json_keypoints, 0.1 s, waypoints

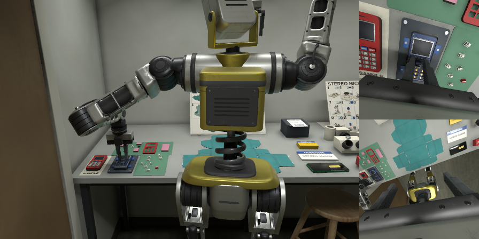R 338 -47 554, 0 0 -100, 0 -100 0, 110. L 243 473 36, 5 -2 -100, 13 -99 2, 20. Base. Camera -869 4 589, 94 17 -31, 17 -98 -3
{"right": {"points": [338.1, -47.3, 674.2, 338.2, 17.9, 554.3, 338.1, -112.1, 554.1]}, "left": {"points": [237.0, 474.9, 156.1, 245.1, 452.9, 36.7, 240.1, 492.5, 35.7]}, "base": [0.0, 0.0, 0.000]}

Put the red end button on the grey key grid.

{"right": {"points": [338.2, -47.2, 675.1, 338.3, 18.0, 555.2, 338.2, -112.0, 555.0]}, "left": {"points": [238.1, 465.3, 171.0, 246.8, 443.1, 51.7, 241.8, 482.6, 50.7]}, "base": [-0.7, -0.1, 0.000]}
